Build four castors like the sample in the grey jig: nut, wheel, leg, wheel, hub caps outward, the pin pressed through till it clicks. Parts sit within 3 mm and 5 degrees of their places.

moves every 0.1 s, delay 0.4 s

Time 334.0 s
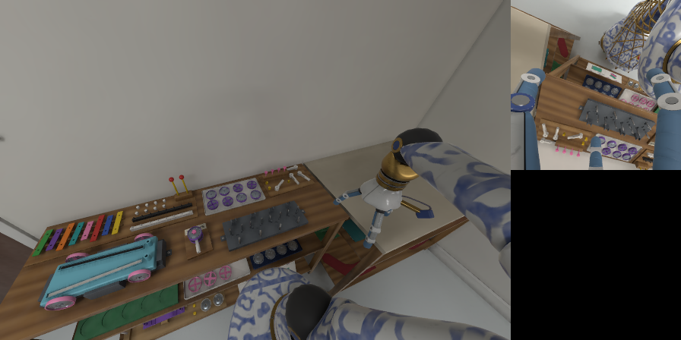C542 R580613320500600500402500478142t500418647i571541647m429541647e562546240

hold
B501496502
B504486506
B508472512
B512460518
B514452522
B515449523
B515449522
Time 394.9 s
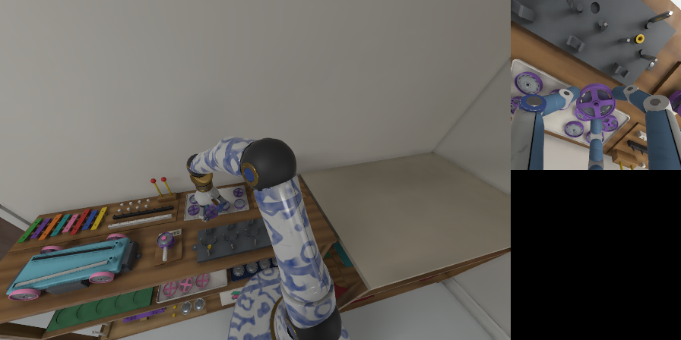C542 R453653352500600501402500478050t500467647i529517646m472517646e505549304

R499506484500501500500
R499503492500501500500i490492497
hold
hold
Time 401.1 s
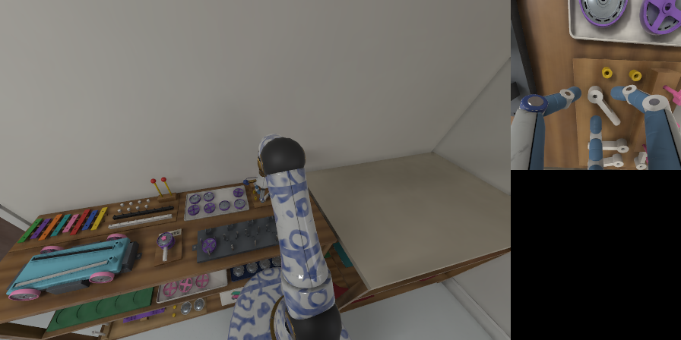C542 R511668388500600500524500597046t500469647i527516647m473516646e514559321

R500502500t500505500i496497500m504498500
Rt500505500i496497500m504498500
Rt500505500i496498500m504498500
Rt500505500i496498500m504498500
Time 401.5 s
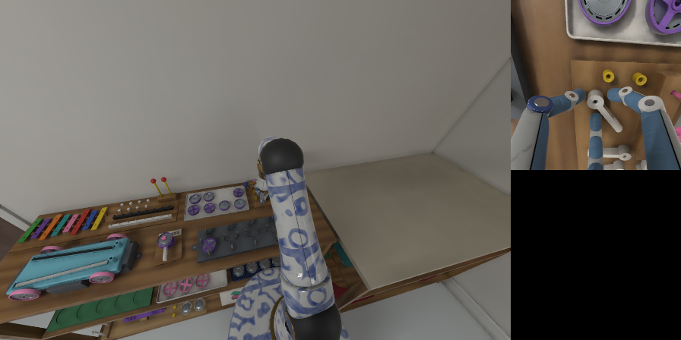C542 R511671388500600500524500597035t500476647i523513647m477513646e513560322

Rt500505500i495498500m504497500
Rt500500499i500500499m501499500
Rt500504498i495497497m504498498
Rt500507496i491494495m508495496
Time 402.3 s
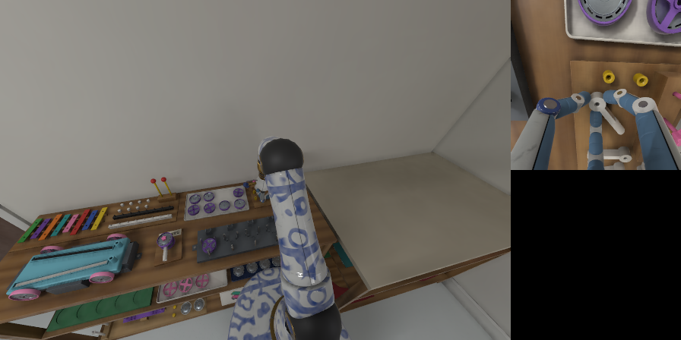C542 R511671388500600500524500597021t500484647i517510647m483510647e513561323

R495483494500497499500
R489480488500495500500
R484480481500492500500
R477480474500489500500
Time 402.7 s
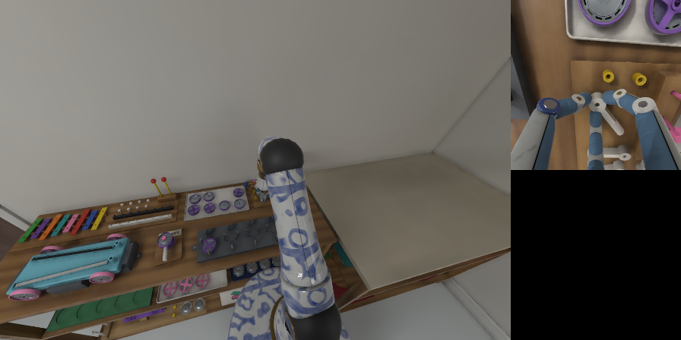C542 R511670388500600500524500597019t500485646i516510646m484509646e513560322

R471482469500487500500
R468485466499485500500
R467487464499484500500t500507497i490494495m509496496
R468490465499485500500t500508497i489493494m510495495
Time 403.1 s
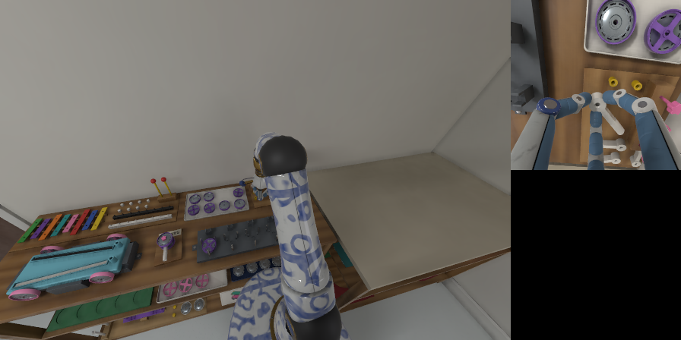C542 R506662382500600500516500599019t500485646i516510647m484510646e512554315

R467492464499485500500
R467495464500485500500t500507497i490493495m509495496
R467496464500484500500m510495496
R467497464499484500500
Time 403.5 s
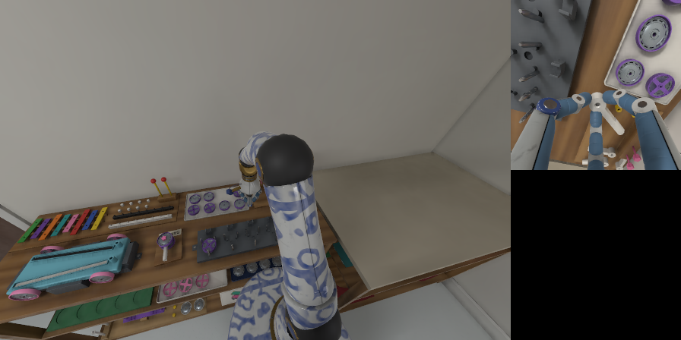C542 R492655368500600501494499600019t500485646i516510647m484510646e511547303

R467498464499485500500
R467499464499485500500i491494495m509496496
R468501465499485501500t500505498i492495497m507497497
R471503468499486501500
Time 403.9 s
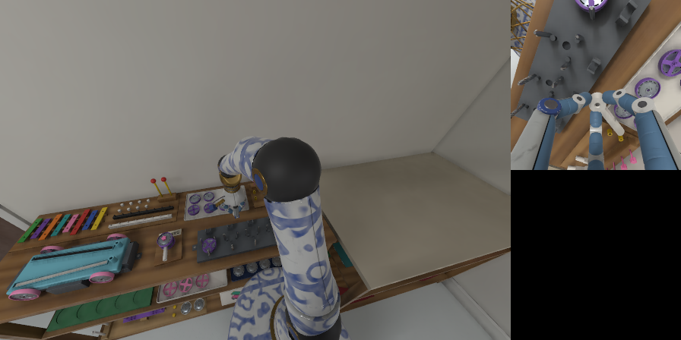C542 R477652352501600501471499596019t500485646i516509646m484510646e510543294

R476504473500488500500i492495496
R482506481500492500500
R489506489499495501500
R495504494
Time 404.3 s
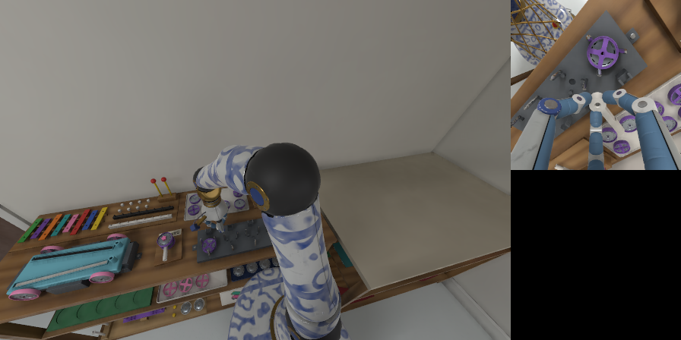C542 R462652336500600500449500586019t500485646i517509646m484510646e508542288

hold
hold
hold
hold
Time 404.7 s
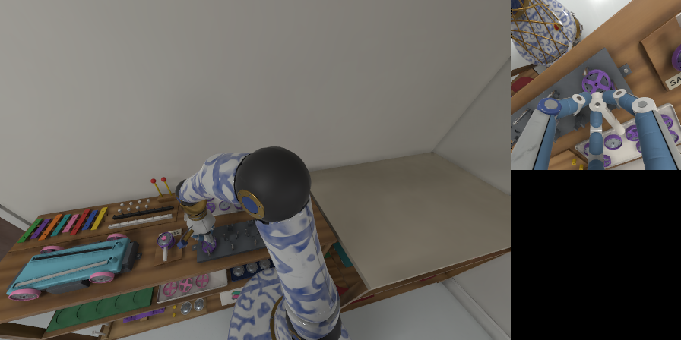C542 R454654327501600501438500579019t500485646i517509647m484510646e505543287

R501508500500502500500
R502516500500504500500
R501515500
R500511500501501500500
R500506500501499499500
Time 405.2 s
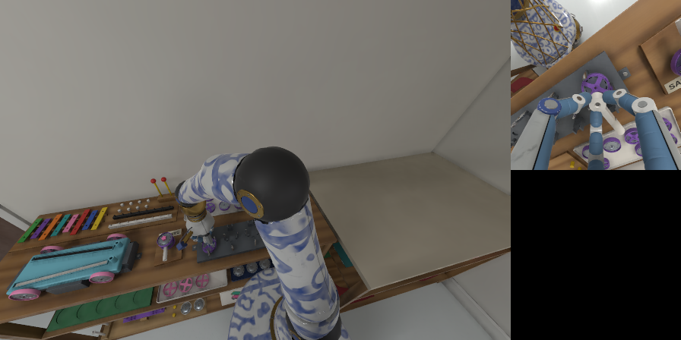C542 R454655326500600500437500578019t500485646i517509646m484510646e504543287

R500503500501496497500
R500501500501495496500
R499501500500496496500
R499502500500499497500
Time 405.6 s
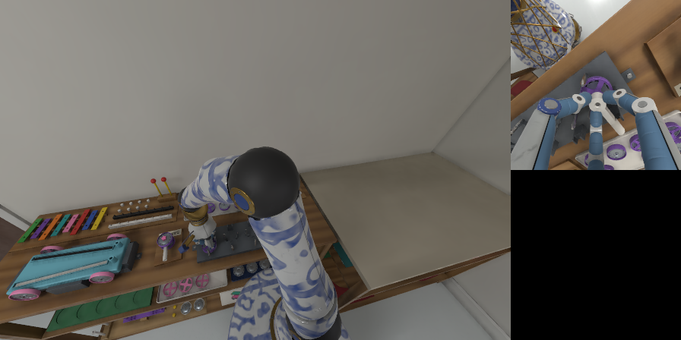C542 R454661326500600500440500580019t500485646i517509646m484510646e502544290

R499503500501502497500
hold
hold
R500499500500501500500
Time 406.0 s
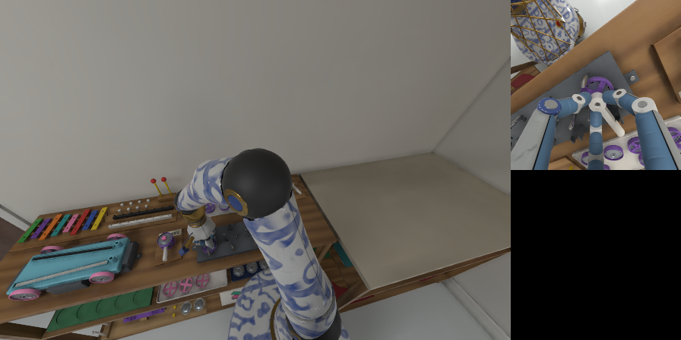C542 R454662326505600501436502577019t500485647i516509646m484509646e499545290

hold
R500500500
Rt500504498i494496497m506498497
R501501500500499500500t500501499i498499499m502499499
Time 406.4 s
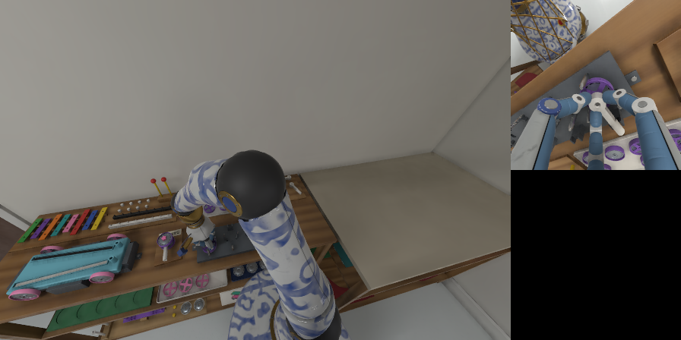C542 R454663326508600502437504578019t500485647i517509646m484509646e498546290

R502502500500498500500t500499500i501500500m499500500
R501502500500498500500t500499500i501501500m499501500
Rt500498500i501501500m498501500
R500498500t500498500i502501500m497501500
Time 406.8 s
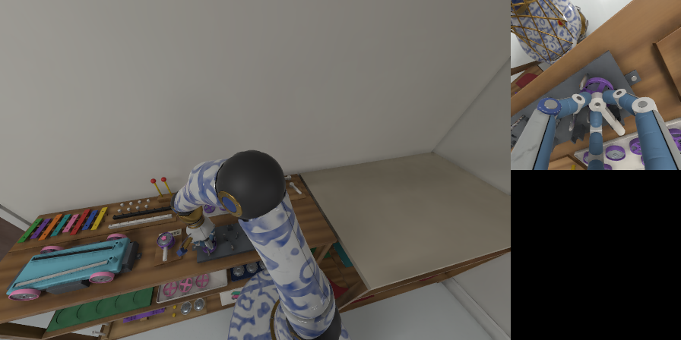C542 R454663326508600502438504578019t500485647i517509646m484510646e498546290

R501496500t500494500i504502500m495502500
R501492500499500502500t500494500i503502500m495502501
R501488500499500504500i501501500m495502501
R500481500499500505500
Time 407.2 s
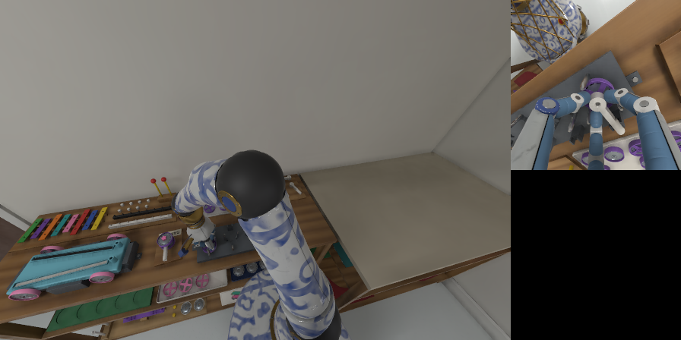C542 R454664326508600502436504577023t500483647i519511647m483511646e498546291

R500478500499500505500m501500500
R501486500m502499500
R501495500
hold
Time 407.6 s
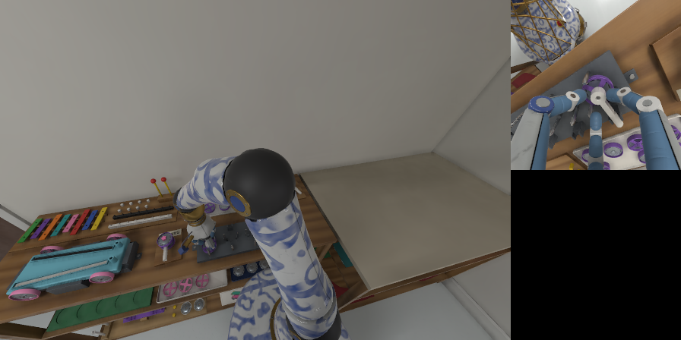C542 R454659326504600501436502577034t500476647i522512647m477513647e501545289

R500500500
R500500501t500497500i502501500m498501500
R500497507500498501500t500492500i507504500m493504500
R502495515500495501500t500487500i511507500m488507500
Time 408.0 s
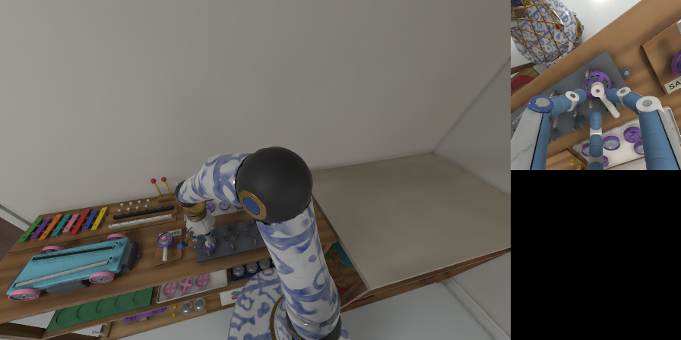C542 R454654326501600500436500577033t500476647i521512647m479512647e505542287

R504495525500492500500t500484500i514508500m486508500
R504497535500489500500t500485500i513508500m487508500
R505500544500487500500
R506502548500485500500
R506504550500484501500
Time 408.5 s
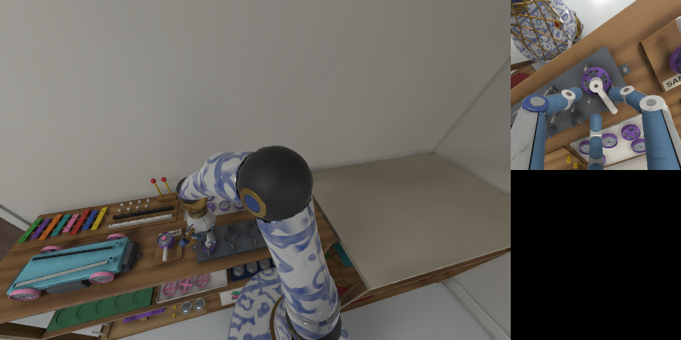C542 R455653330500600500433500574047t500468647i527516647m473516647e505542288

R506507550500485501500m499500500
R506511549501485501500
R506515547501485501500
R505518540501488500500
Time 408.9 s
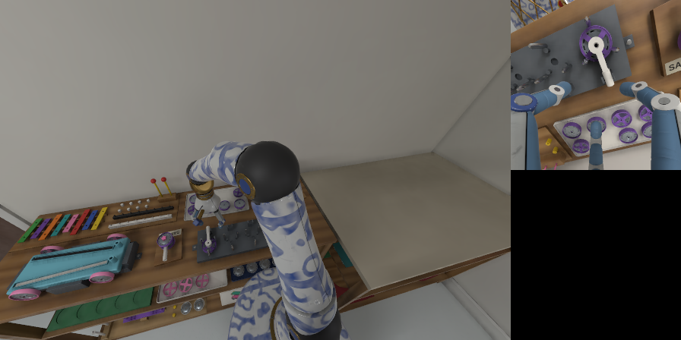C542 R457653348501600500420501560076t500454647i539523647m461523647e504547298

R504521531501491500500
R502520518501494501500
R500516507
R500509502501499500500
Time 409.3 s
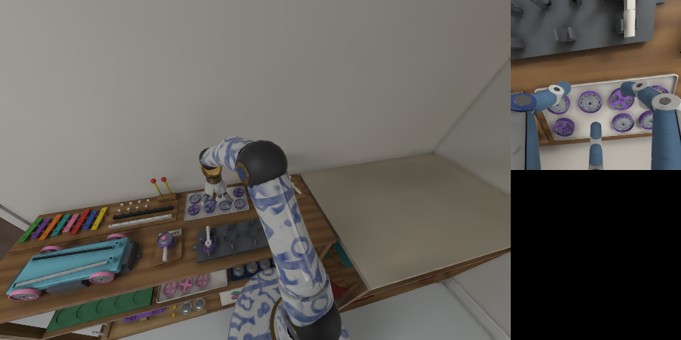C542 R460657370500600499408501539077t500453647i540523647m460523647e502556313

hold
hold
hold
R500507500t500505500i496497500m504497500
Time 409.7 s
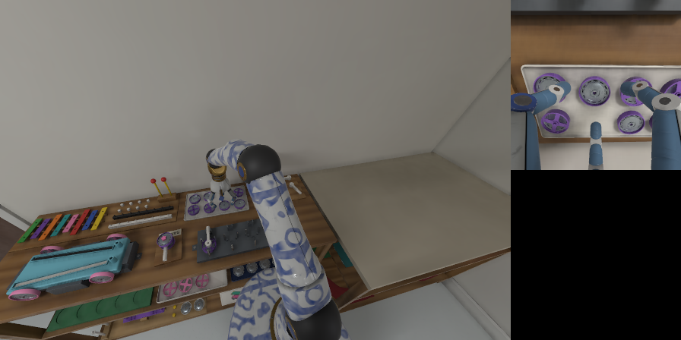C542 R461665379500600499405500530077t500453647i540523647m460523647e501564321

R501514500
R501514500t500505500i496497500m505497500
R501511500t500505500i495497500m505498500
R501508499t500505500i495497500m505498500
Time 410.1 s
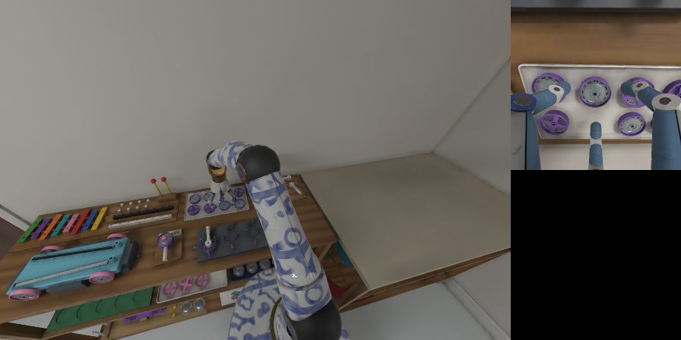C542 R461667379500600500404500529076t500453647i540523647m460523647e501564321

R500505499t500505500i495497500m505497500
R500502500501500500500t500506500i495497500m505497500
Rt500506500i495497500m505497500
Rt500506500i495497500m505497500
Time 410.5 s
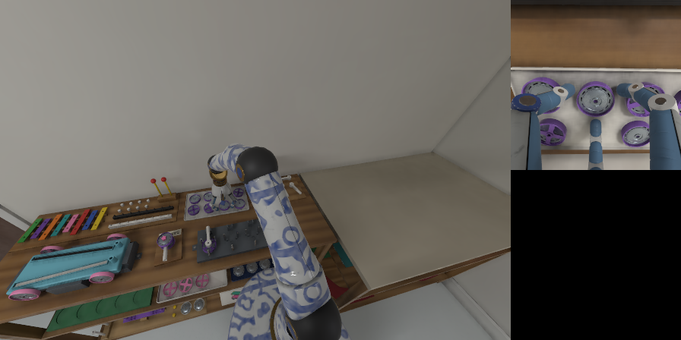C542 R461673379500600500404500529063t500460647i534520647m466520647e500566323

Rt500502499i498499499m501499499
Rt500504498i494496497m506497498
Rt500508497i490493496m510494497
Rt500509498i489493497m511494497
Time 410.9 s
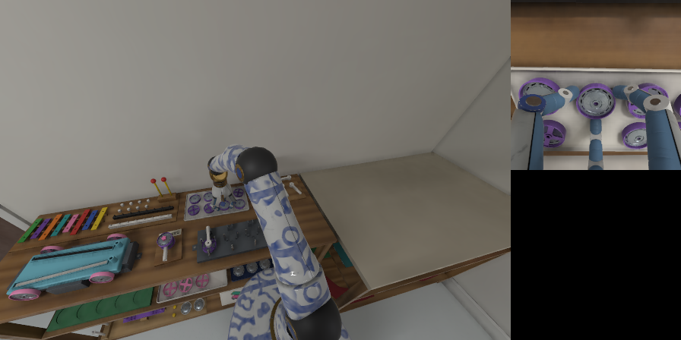C542 R461674379500600501404500529052t500466647i530517647m470517647e500566323

R500500500
R500497500
R500493499
R500487498
R499482496
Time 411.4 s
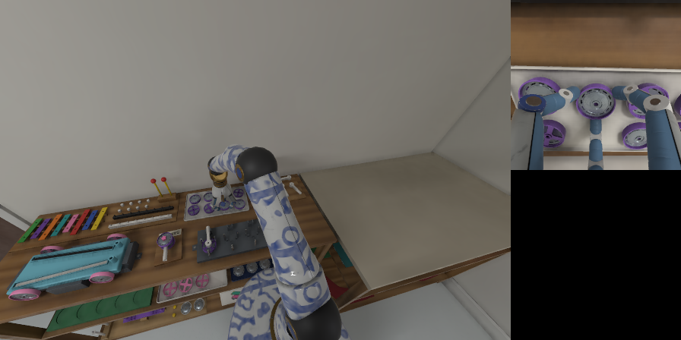C542 R461674379500600501404500529050t500467647i529517647m471517646e500566323

R498476489
R497472481
R495471471
R493472460
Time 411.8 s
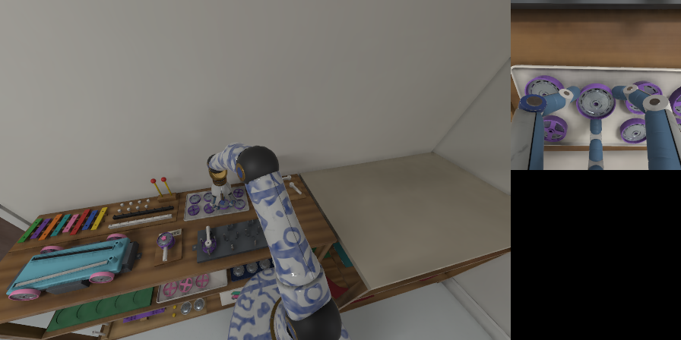C542 R461670379500600501404500529050t500467647i529517647m471517646e501565322

R492477454
R492484452
R491489450
R491492449
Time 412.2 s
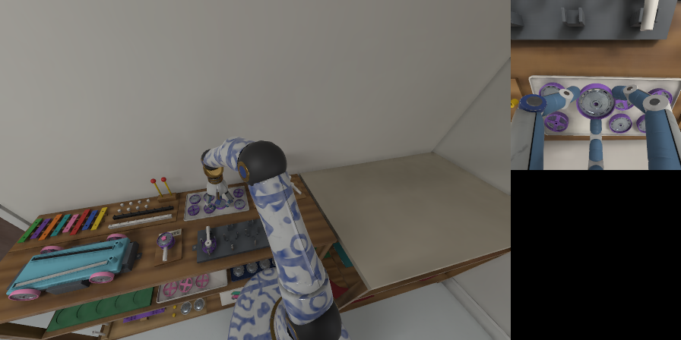C542 R459658368500600501404500529050t500467647i529517647m471517646e503557314

R493497455
R494501462499500499500
R495503472
R497504482
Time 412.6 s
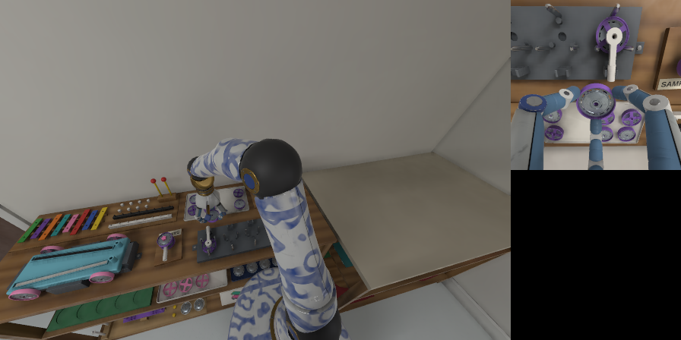C542 R455651347499600501404499530050t500467647i529517647m471517646e505547299

R498503492
hold
R500500500
hold
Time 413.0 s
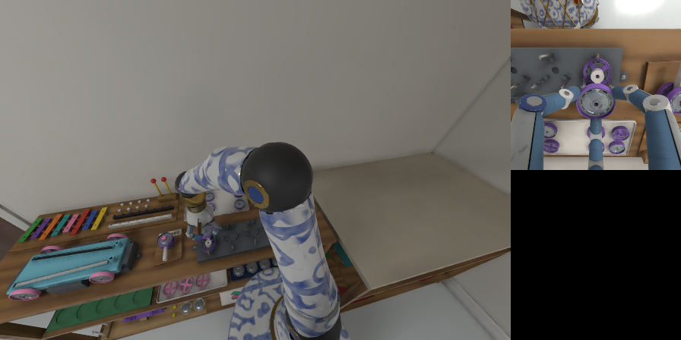C542 R453652332500600501404500530050t500467647i529517647m471517646e506543291

R501501499
R503505493
R504509487
R503511490
R501511497
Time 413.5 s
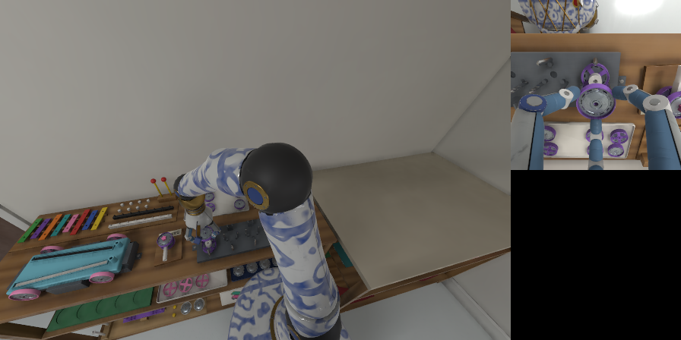C542 R453652330500600500404500530050t500467647i529517647m471517646e506543291

R500512500
R500511500
R500507500
R500503500
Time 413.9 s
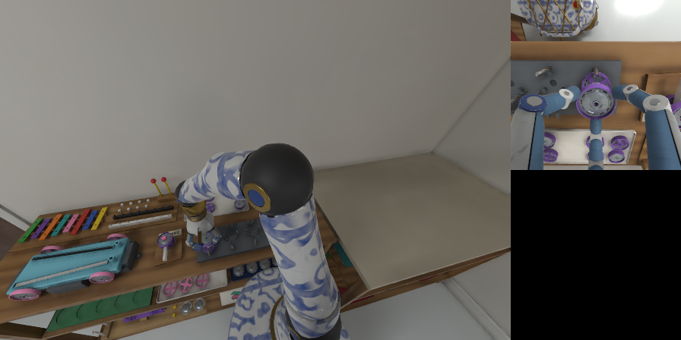C542 R454656327500600500404500530050t500467647i529517647m471517646e506543290

R500501500
hold
hold
R500500500t500506498i492495497m507496498
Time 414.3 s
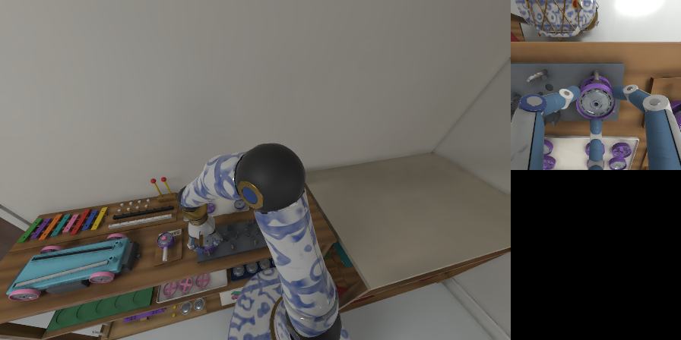C542 R454660326500600500404500529050t500467647i529517647m471517646e504544292

R500501500t500502499i497498499m502498499
Rt500499500i501500500m499500500
Rt500499500i501501500m499501500
Rt500498500i502501500m499501500
R501498500t500498500i502501500m498501500
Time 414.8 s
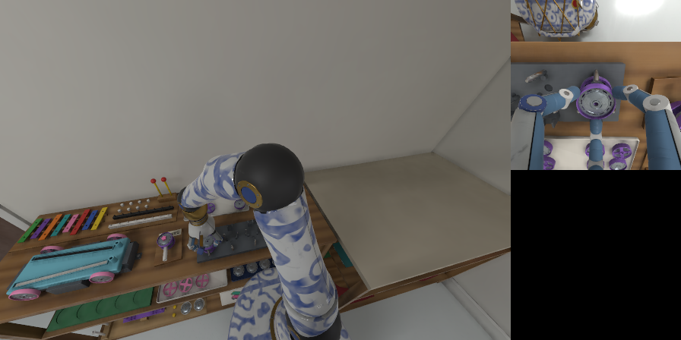C542 R454661326500600500404500530051t500467647i529517647m471517646e504544292

R501494501t500497500i503502500m497502500
R503490503i502501500m498501500
R507486509
R511484516
R517485523500499500500
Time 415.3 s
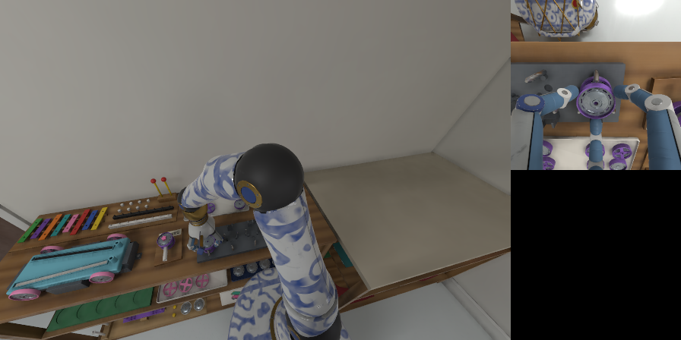C542 R454661326500600500404500530056t500464647i531518647m469518646e504544292

R522486530
R527487537500498500500
R530489540
R530491542500499500500
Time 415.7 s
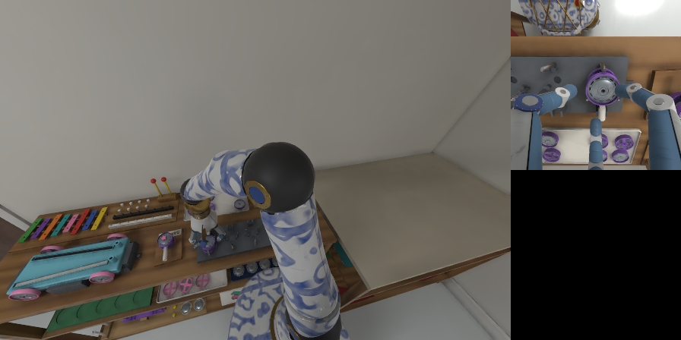C542 R457655330500600500404500530060t500462647i533519647m467519646e507543291

R530493542500498500500
R532494543501498500500
R531495542501499500500
R531497542501499500500
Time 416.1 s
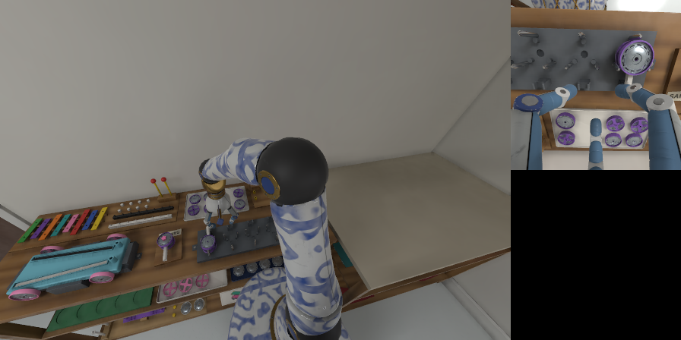C542 R468649346500600500404500527060t500462647i533519647m467519646e512542293

R531498542500498500500e503511521
R531498542
R531499542501498500500
R531501542
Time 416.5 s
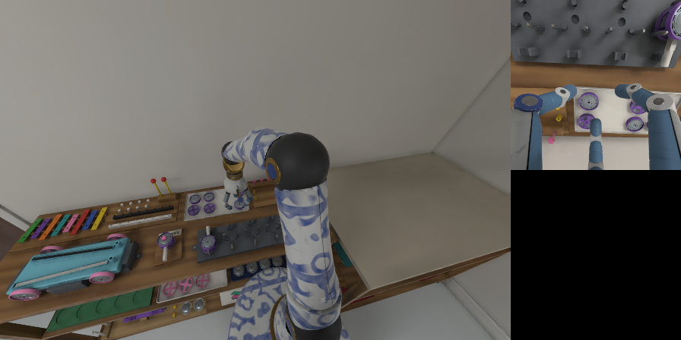C542 R482646365500600500403500525060t500462647i533519647m467519646e516545302

R531501543501499500500
R531502542501499500500
R532504541501498500500
R528505537
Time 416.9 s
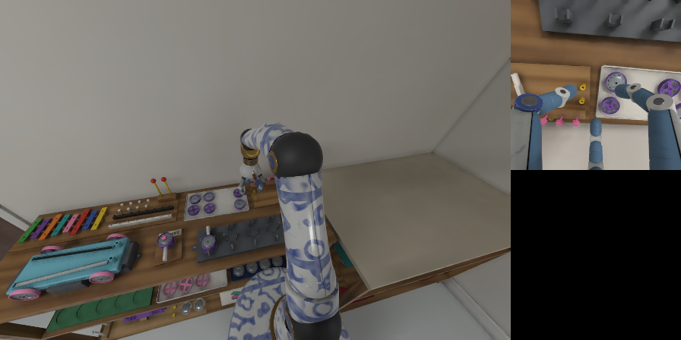C542 R497645383500600499402500522060t500462647i533519647m467519646e518551312

R523506531501499500500
R516507522
R510508514
R505505507
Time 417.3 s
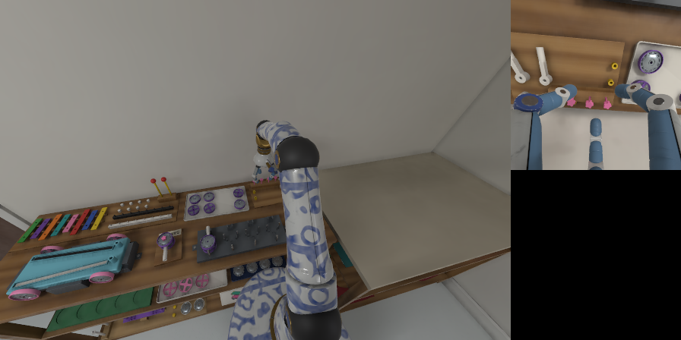C542 R511646402500600499402500520060t500462647i533519647m467519646e523562326

hold
hold
hold
R500505501t500503500i497498500m502499500
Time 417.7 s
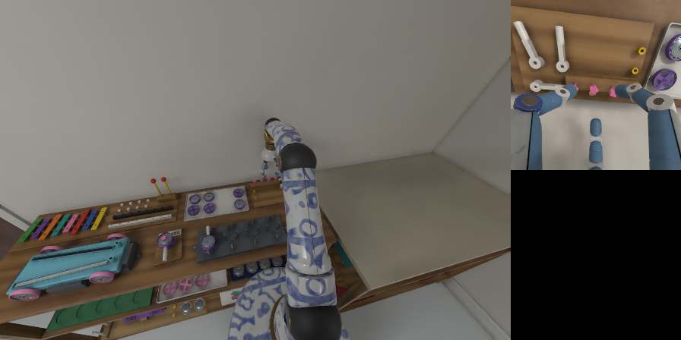C542 R518650413500600499402500519060t500462647i533519647m467519646e526571334

R500510501t500505500i495497500m504498500
R500511501t500505500
R500510500t500505500i495497500m504498500
R500510500t500505500i495497500m504498500
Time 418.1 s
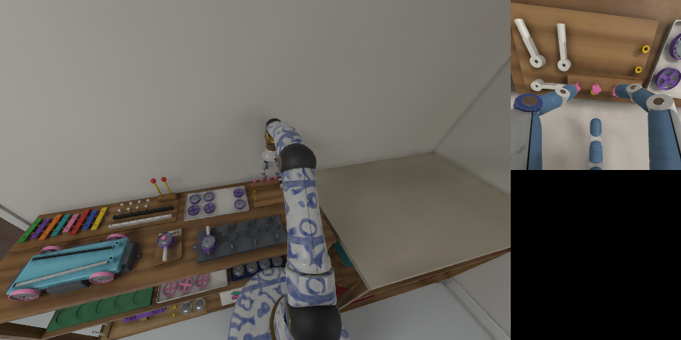C542 R519650413500600500402500519060t500462647i533519647m467519646e526572334

R500509500t500505500i495497500m504498500
R500508500t500505500i495497500m504498500
R500507500t500505500i495497500m504498500
R500506500t500505500i495497500m504498500
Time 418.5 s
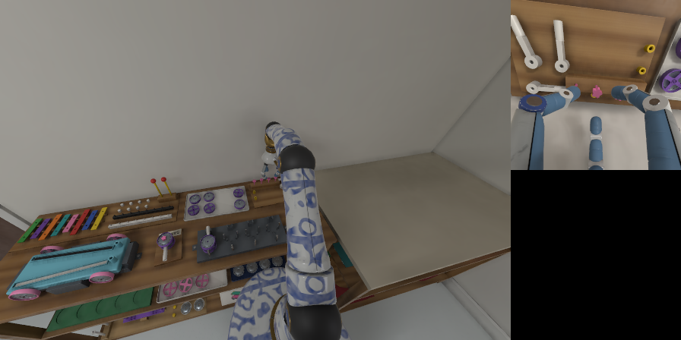C542 R519655414500600500402500519049t500468647i528516647m471517646e526573335

R500505500t500505500i495497500m504498500
R500505500t500505500i495497500m504497500
R500504500t500505500i495497500m504497500
R500503500t500505500i495497500m504497500
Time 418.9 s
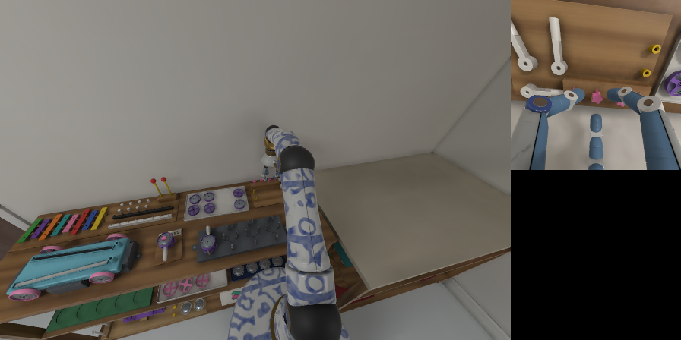C542 R519658414500600500402500519037t500474647i522513647m476514646e526574336

Rt500505500i495497500m504498500
Rt500505500i495497500m504498500
Rt500505500i494497499m504498500
R500500500t500501500i499499499m504498500
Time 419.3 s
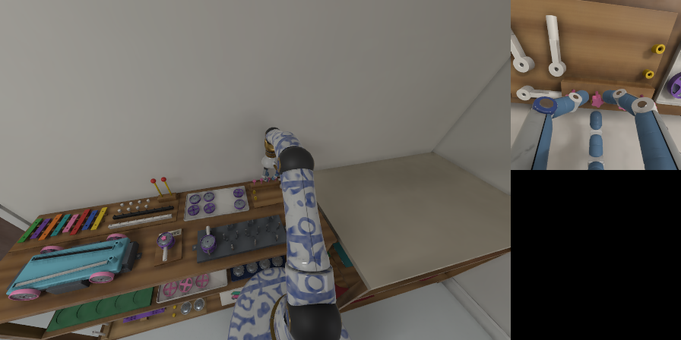C542 R519661414500600500402500519024t500481647i516509647m480512646e526575336

Rt500502499i497498498m501499499
Rt500507496i490494495m507496496
Rt500511494i485492492m511493493
Rm511494494
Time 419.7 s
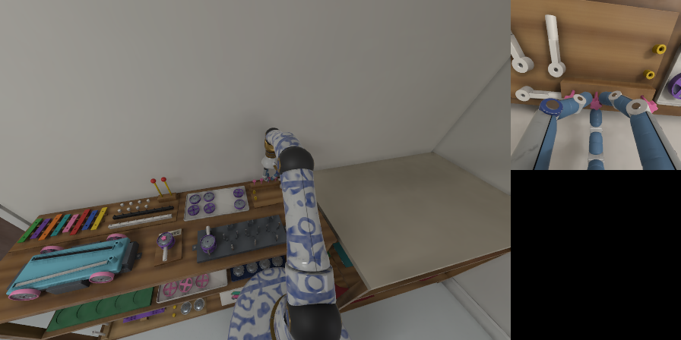C542 R519661414500600500402500519015t500486647i512507648m484509647e526575336

Ri487493493
Rt500509496
R500499500
R500497500
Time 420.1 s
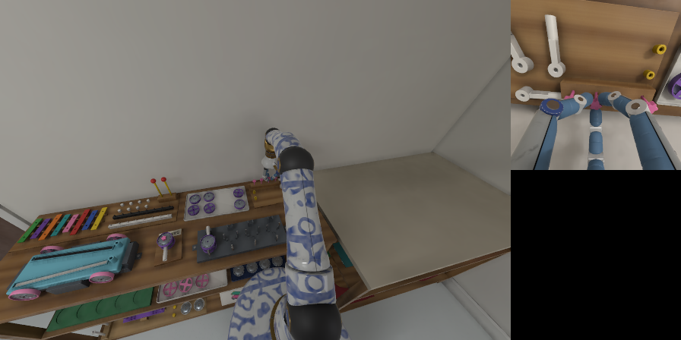C542 R519661414500600500402500519012t500487646i511506647m485508646e526575336

R500493500
R500487500
R499481498
R495476492
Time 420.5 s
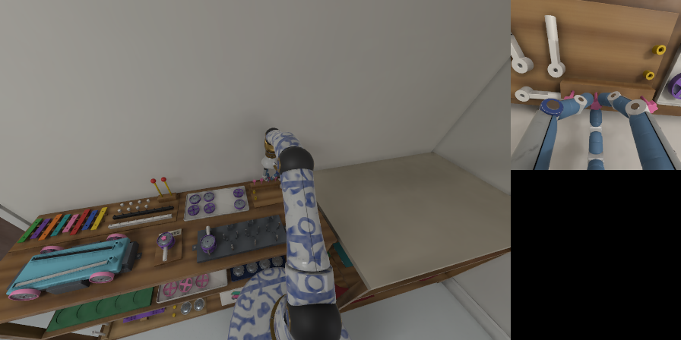C542 R519661414500600500402500519012t500487646i510506647m485508646e526575336

R489474484
R480476473
R473480465
R470484460m512493494
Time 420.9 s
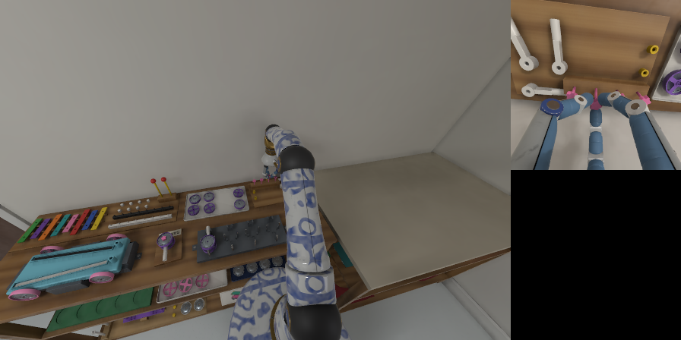C542 R519657414500600500402500519012t500487646i510506647m485508646e526573335

R469488458t500511495i485492491m514492493
R469490458t500512494i484491490m515492492
R469492458t500513493i483490489m516491491
R469494458499499499500
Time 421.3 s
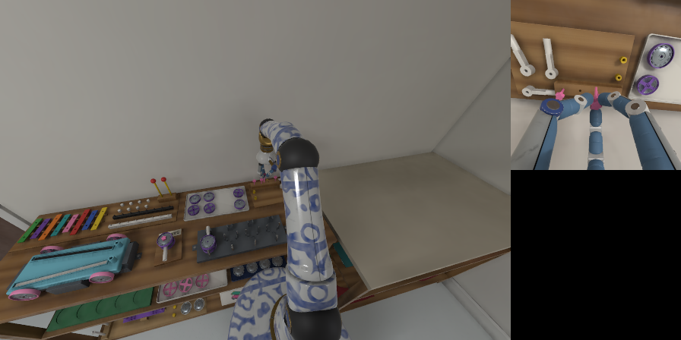C542 R510645403500600501402500519012t500487646i510506647m485508646e523561325

R469495458t500512494
R468496457499500500500
R469497457
R469498458
